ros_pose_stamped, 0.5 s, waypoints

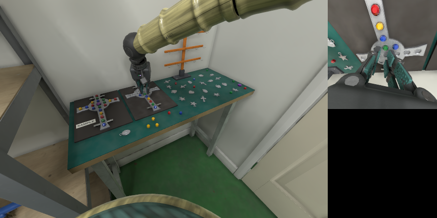R 555 418 39, 30 17 -94, -50 87 0, 20. Camera 123 44 369, 66 39 -64, 51 -86 0
pose: {position: {x: 0.5551, y: 0.4179, z: 0.0389}, orientation: {x: -0.254, y: 0.952, z: 0.043, w: 0.167}}
gripper: {position: 0.0195}

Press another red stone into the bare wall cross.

pose: {position: {x: 0.5481, y: 0.3995, z: 0.0630}, orientation: {x: -0.279, y: 0.945, z: 0.047, w: 0.166}}
